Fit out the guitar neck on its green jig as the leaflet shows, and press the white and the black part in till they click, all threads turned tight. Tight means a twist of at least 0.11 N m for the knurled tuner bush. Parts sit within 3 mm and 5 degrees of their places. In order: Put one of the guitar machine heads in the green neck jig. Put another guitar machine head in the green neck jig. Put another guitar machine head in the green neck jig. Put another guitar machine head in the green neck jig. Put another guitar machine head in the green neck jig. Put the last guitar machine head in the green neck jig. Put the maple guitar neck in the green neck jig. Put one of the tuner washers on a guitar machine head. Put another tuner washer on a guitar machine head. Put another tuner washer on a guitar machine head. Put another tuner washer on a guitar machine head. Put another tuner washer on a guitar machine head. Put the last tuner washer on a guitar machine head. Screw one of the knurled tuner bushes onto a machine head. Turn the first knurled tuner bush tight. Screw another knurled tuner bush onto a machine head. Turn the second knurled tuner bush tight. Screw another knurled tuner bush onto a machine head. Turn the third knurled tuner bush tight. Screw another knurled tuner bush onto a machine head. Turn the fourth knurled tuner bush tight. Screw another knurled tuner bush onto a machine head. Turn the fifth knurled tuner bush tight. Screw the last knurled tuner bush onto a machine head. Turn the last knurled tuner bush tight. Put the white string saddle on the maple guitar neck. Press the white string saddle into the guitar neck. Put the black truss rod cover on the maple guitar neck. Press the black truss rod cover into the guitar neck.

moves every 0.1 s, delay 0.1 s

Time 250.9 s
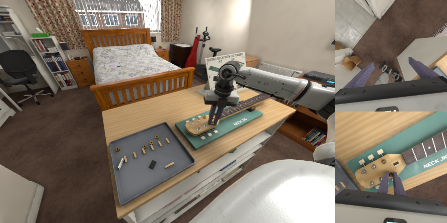C539 R558603356500600500598500482023e614541306 L384568264500600500518500598128e378516191

hold
hold
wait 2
R500492500
R499485500500499500500
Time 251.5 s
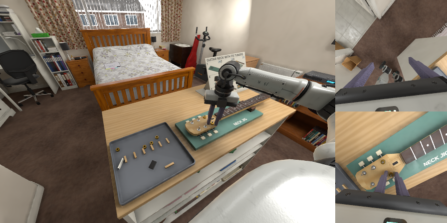C539 R559602356500600500598500480026e614541306 L384568264500600500518500598128e378516191

R492482499500493500500
R483484497500484500500
R468491494500470499500
R454497491500458500500
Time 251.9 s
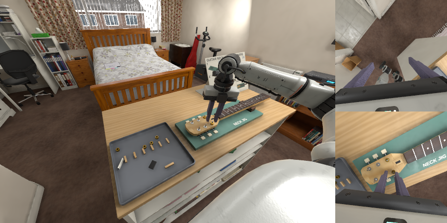C539 R553595355500600500600500497026e609544311 L384568264500600500518500598128e378516191

R447500490500451500500e465517527
R446501489500449500500e463511526
R445500489500449500500e461503525
R445500489500449500500e460496523
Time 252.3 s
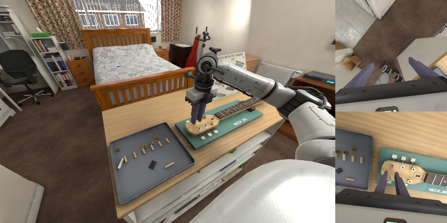C539 R530595351500600500575500566026e593549323 L384568264500600500518500598128e378516191

R445500489500449501500e461491520
R445501489500449501500e457492518
R446505490500450501500e456493515
R448511490500452501500e457496511
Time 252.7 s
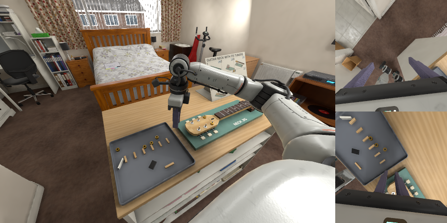C539 R506595346501600500508500600026e574546331 L384568264500600500518500598128e378516191

R457521492500460501500
R469530494500470501500
R484526497500484501500
R495516499500494501500
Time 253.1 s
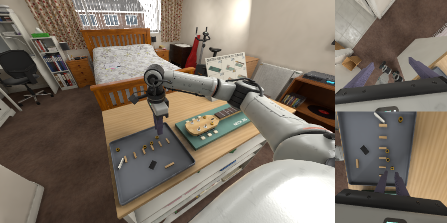C539 R489606343501600500455500590026e563549333 L384569264500600500518500598128e378516191

R499507500
R500502500
R500500500500501500500
hold
